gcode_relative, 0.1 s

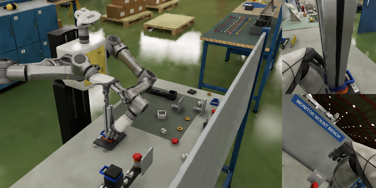R 586 -409 345, 45 -6 -89, 89 1 45, 104, tips 9 -10 133, 25 112 135, 6 113 135, -11 113 131. L 457 -302 41, -51 0 -86, -3 100 2, 40, tips 12 -12 134, 16 -89 135, 7 -47 80, -11 -43 71. Base. Camera 1162 -1197 940, -44 75 -50, 86 51 1

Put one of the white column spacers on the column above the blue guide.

T2 G91 G1 X10.3 Y4.0 Z13.2 A0.0 B0.0 C0.3 S40.2
